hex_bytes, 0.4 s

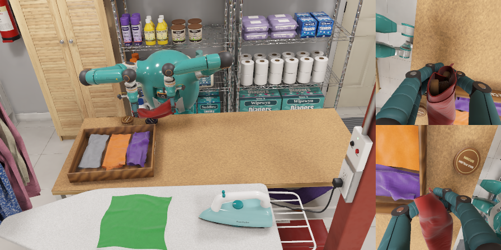R -342 993 1523, 0 100 0, -17 0 98, 2, tips 0 -16 144, 12 -2 146, -12 7 145. L -143 994 1566, 0 100 0, 18 0 -98, 6, tips 0 25 145, 12 3 145, -12 2 146. Base. Camera 1102, -3 58 81, 100 5 0

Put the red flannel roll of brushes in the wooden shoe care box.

800800800800800800FFF800800800800800800800800800800800800800800800F768008008008008008008008008007FE7227FB
